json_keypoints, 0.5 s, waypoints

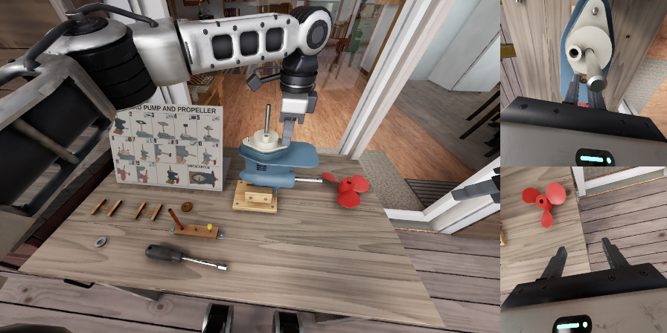R 357 -439 232, 34 0 -94, 0 -100 0, 66. L 475 -52 266, 0 0 -100, 99 -10 0, 16. Base. Head 5 45. Camera 121 7 511, 71 6 -71, 9 -100 0
{"right": {"points": [316.7, -439.0, 344.7, 357.5, -395.9, 231.9, 357.5, -481.9, 231.8]}, "left": {"points": [474.7, -52.1, 386.2, 492.7, -54.3, 266.2, 456.7, -50.6, 266.2]}, "base": [0.0, 0.0, 0.000], "head": [0.089, 0.783]}

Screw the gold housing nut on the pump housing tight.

{"right": {"points": [316.3, -438.9, 344.9, 357.1, -395.8, 232.1, 357.1, -481.8, 232.0]}, "left": {"points": [476.6, -51.8, 387.2, 486.0, -49.9, 267.1, 466.3, -54.1, 267.2]}, "base": [0.1, 0.0, 0.000]}
